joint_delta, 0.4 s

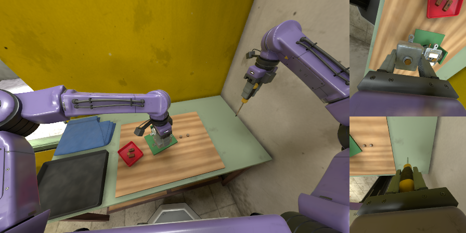R joints 114 57 88 82 -23 -143 -115, 528 -360 328, 0 0 -100, 31 -95 0, 30. L joints 118 25 71 109 -40 -91 42, 415 31 187, 0 0 -100, 88 47 0, 57. Torso joints 687. Base. Camera 129 -6 641, 67 -4 -74, -7 -100 0

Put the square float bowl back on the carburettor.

R500501500501501500501470 L436485498331487459383490
